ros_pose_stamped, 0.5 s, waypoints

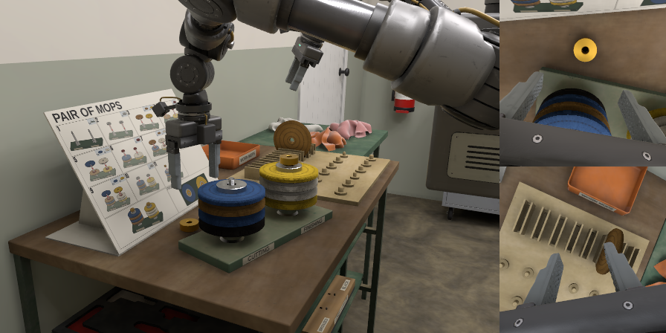R 552 -335 271, 41 0 -91, 53 -81 24, 50. L 569 170 125, 1 0 -100, -28 -96 0, 91. Camera 93 914 405, 41 -87 -28, -90 -43 0
right_pose: {position: {x: 0.5522, y: -0.3354, z: 0.2713}, orientation: {x: 0.930, y: 0.301, z: 0.199, w: 0.065}}
right_gripper: {position: 0.0504}
left_pose: {position: {x: 0.5695, y: 0.1699, z: 0.1253}, orientation: {x: -0.990, y: 0.142, z: -0.003, w: 0.001}}
left_gripper: {position: 0.0913}

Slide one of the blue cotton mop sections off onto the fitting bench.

right_pose: {position: {x: 0.5520, y: -0.3349, z: 0.2716}, orientation: {x: 0.930, y: 0.301, z: 0.199, w: 0.066}}
left_pose: {position: {x: 0.4606, y: 0.1996, z: 0.1647}, orientation: {x: -0.990, y: 0.142, z: 0.002, w: 0.001}}
left_gripper: {position: 0.1063}
